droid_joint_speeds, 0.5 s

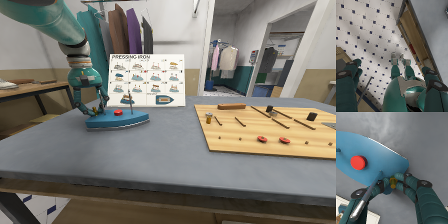R joints 105 -12 105 58 94 86 79, 610 -207 56, 0 -4 -100, 27 96 -4, 9, tips 0 -13 145, 12 13 146, -12 13 146. L joints 102 64 -44 119 -62 112 -4, 338 155 307, 0 0 -100, 0 -100 0, 126, tips 0 75 145, 12 -74 147, -12 -74 147. Torso joints 467. Base. Head -52 23. Camera 165 -73 212, 57 -72 -39, -78 -62 0

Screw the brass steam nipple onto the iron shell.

[0.02, 0.01, 0.04, -0.02, -0.04, -0.02, -1.33, 0.85, 0.000, -0.016, 0.002, 0.000, 0.015, 0.001, 0.000, 0.014, 0.001, 0.00, 0.00, 0.00, 0.00, 0.00, 0.00, 0.00, 0.00, 0.000, 0.000, 0.000, 0.000, 0.000, 0.000, 0.000, 0.000, 0.000, 0.000, 0.000, 0.000, 0.000, 0.00, 0.00]
